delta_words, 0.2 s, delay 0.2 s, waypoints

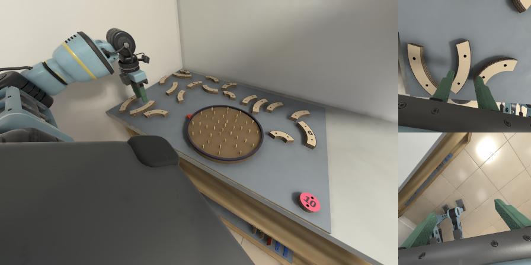R 375 224 -202, 0 100 0, 47 0 -88, 110. L -257 325 520, 0 100 1, 77 0 -64, 40. Base. Head 52 47. Camera 405, 0 73 68, 100 0 0

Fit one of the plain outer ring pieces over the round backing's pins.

R away 1 L left 4 down 30 near 3 tipaway 0 B500500500
